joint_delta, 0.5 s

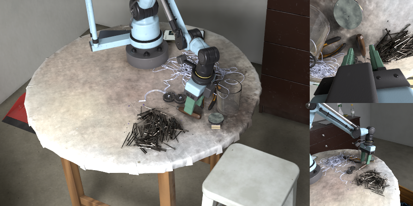R joints -11 34 131 -7 103 -28, 377 47 48, -20 -16 -97, 62 -79 0, 40. Camera 1558 -351 1091, -75 18 -64, 28 96 -6

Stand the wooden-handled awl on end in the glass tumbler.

R500547555500500500500
